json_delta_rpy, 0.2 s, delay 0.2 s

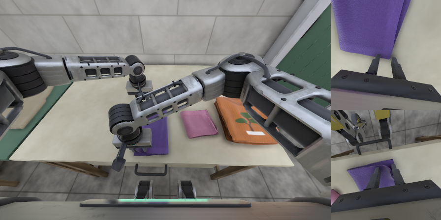R 260 101 807, 0 0 -100, -4 100 0, 32. L 514 117 806, 8 0 -100, -4 100 0, 32. Base. Head 0 52. Camera 115 0 1236, 62 0 -79, 0 -100 0

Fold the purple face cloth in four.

{"right": {"position": {"x": 0.3, "y": 8.8, "z": 16.3}, "rotation": {"roll": 0.0, "pitch": -0.2, "yaw": 0.0}}, "left": {"position": {"x": 0.1, "y": 4.4, "z": 17.6}}}
